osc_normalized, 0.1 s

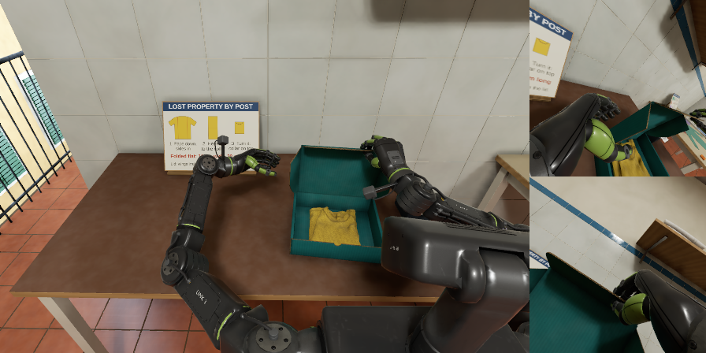R 575 -62 1118, 85 16 -50, 50 7 86, 0, tips 19 47 120, 24 60 127, 3 58 125, -13 56 122, -28 54 109. L 621 207 1037, -15 -94 -30, -99 16 -1, 61, tips 15 -9 124, 21 -85 125, 4 -85 125, -13 -86 122, -28 -88 109. Base. Camera -155 229 1572, 80 1 -60, 1 -100 -1

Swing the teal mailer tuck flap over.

[-0.024, 0.000, 0.001, 0.000, 0.000, 0.012, 1.00, 0.000, 0.000, 0.000, 0.000, 0.000, 0.000, 0.000, 0.000, 0.000, 0.000, 0.000, 0.000, 0.000, 0.000, 0.000, 0.000, 0.000, 0.000, 0.000, 0.000, 0.000, -0.27, 0.000, 0.000, 0.000, 0.000, 0.000, 0.000, 0.000, 0.000, 0.000, 0.000, 0.000, 0.000, 0.000, 0.000, 0.000, 0.000, 0.000, 0.000]
